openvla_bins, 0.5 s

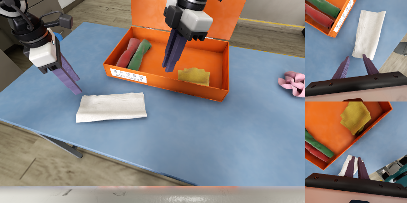R 48 -112 442, -21 62 75, 38 76 -52, 13. L -263 -60 488, 9 54 83, 40 75 -53, 53. Base. Head 0 55. Camera 461, 0 -57 -82

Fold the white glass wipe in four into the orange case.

159 122 111 134 103 76 31 149 135 126 121 81 80 146 128 128 128 128 128
